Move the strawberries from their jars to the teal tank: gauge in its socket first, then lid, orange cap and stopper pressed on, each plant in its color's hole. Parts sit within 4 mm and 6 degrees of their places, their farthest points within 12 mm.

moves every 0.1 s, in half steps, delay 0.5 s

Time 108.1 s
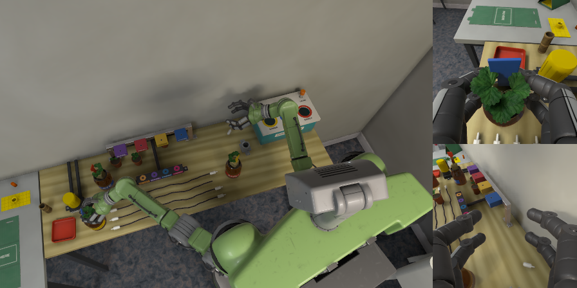C562 R524790442413547515517500599059t519463646i518537647m482537647r482464647e598781360 L371823339423557472465500594007t518513644i518490643m482478646r482521646e481777312

L534424525499508498500m500512496r500489496
L550438541500512500500t500499500i500501499m500513496r500488496
L565452553500516500500
L577464563498518501500
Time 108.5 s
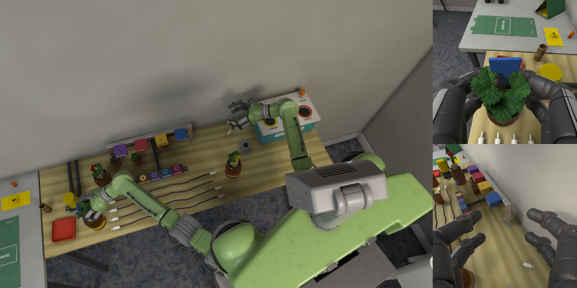C562 R524790442413547515517500599059t519463646i518537647m482537647r482464647e598781360 L371810339423557472466500594007t518513644i518490643m482478646r482521646e482774311

L578468564498520501500
L571474559500518500500t500501500i500499500m500512496r500489496
L562480551502516499500i500498501r500490497
L544486535500512500500m500511497
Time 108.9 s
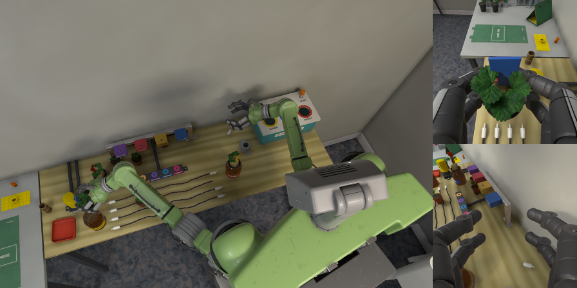C562 R524790442413547515517500599059t519463646i518537647m482537647r482464647e598781360 L379793346421558478473500596008t518513644i518490643m482478646r482521646e488771311

L528490521500508500500i500500501m500512496r500489497
L515494510t500499499i500501499m500513496r500488496
Lt500499500
hold
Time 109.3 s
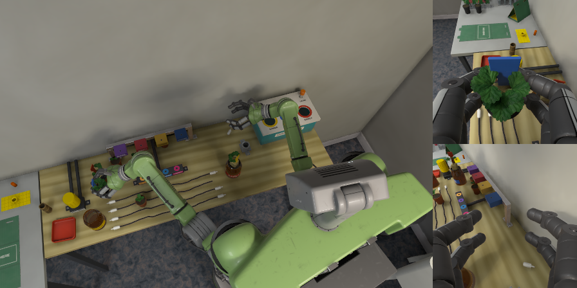C562 R524790442413547515517500599059t519463646i518537647m482537647r482464647e598781360 L394787360419557489486500599008t518513644i518490643m482478646r482521646e496772311

hold
B500499497
B500495487
Li500500501 B501490473
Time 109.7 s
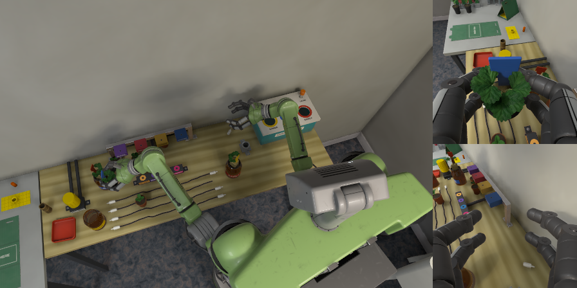C562 R524790442413547515517500599059t519463646i518537647m482537647r482464647e598781360 L399785364418557493491500600009t518514644i518489643m482478646r482521646e497772311

B501484458
Lm500512496 B501479446
Lt500501500i500499500r500489497 B500475436
Lm500511497r500490497 B500473429
